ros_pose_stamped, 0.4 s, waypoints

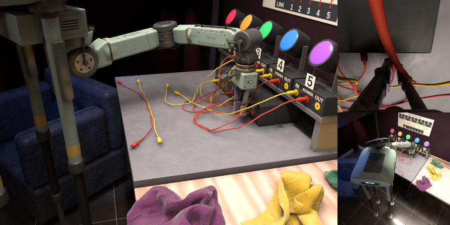R 614 -417 47, 1 -1 -100, -49 -87 0, 12. Base. Camera -224 -979 516, 60 67 -44, 75 -66 0
pose: {position: {x: 0.6144, y: -0.4172, z: 0.0475}, orientation: {x: 0.968, y: -0.252, z: 0.008, w: 0.003}}
gripper: {position: 0.0121}
base: {forward: 0.0000, left: 0.0000, turn_left: 0.000}

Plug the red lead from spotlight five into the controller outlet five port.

pose: {position: {x: 0.6203, y: -0.4202, z: 0.0486}, orientation: {x: 0.968, y: -0.252, z: 0.008, w: 0.003}}
gripper: {position: 0.0003}
